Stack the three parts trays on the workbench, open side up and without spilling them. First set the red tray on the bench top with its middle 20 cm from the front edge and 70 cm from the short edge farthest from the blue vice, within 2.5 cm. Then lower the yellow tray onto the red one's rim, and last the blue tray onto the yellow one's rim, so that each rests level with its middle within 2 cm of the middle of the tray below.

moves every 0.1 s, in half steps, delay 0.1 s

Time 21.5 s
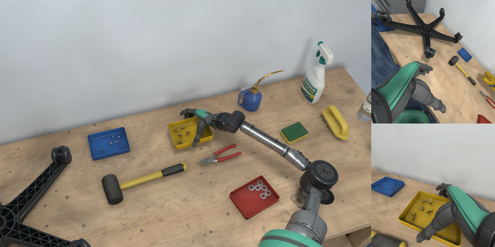C553 R510799464445582485464492593096t520477618i521620615m503601623r487599621l472617592e612771399 L470761324537560571592464482096t515512623i521394624m504394625r487393622l472396602e458774217

R584500418500486498500
R585500416500486498500
R584502418500486500500
R582502418498484500500e544546419
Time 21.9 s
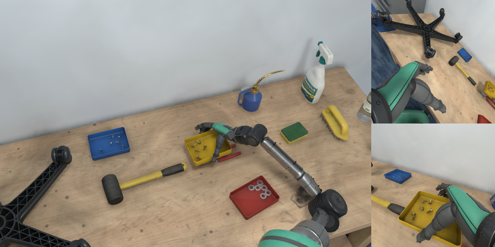C553 R526799447446582482456491589096t520477618i521620615m503601623r487599621l472617592e622791384 L470761324537560571592464482096t515512623i521394624m504394625r487393622l472396602e458774217

R583502416498484498500e542536418
R583500416500484498500e536532413
R583500416500486500500e529532410
R582498418500486500500e525524409
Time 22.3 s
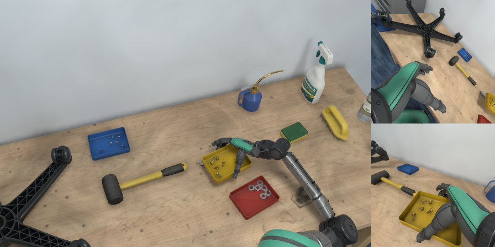C553 R542799430448582477448490585096t520477618i521620615m503601623r487599621l472617592e630801367 L470761324537560571592464482096t515512623i521394624m504394625r487393622l472396602e458774217

R582502418498484498500
R580502419498484500500
R575508426
R565514437
